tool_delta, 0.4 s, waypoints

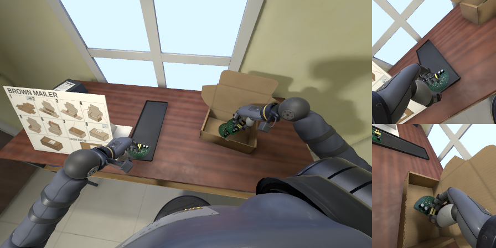R 240 479 337, -1 100 2, -62 -2 78, 15, tips 16 31 125, 21 61 126, 4 61 125, -13 60 121, -27 57 109. L -229 519 216, 0 100 2, -18 2 -98, 32, tips 15 -23 125, 21 -70 126, 4 -70 125, -12 -71 121, -28 -73 110. Base. Head -16 54. Camera 1407, 0 81 59, 100 0 0

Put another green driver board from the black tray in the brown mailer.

R491467560501500504485t500518495i499488496m500497499r500497499l500500500 L500500500500500500499t500500500r500500500l500500500 B500500500
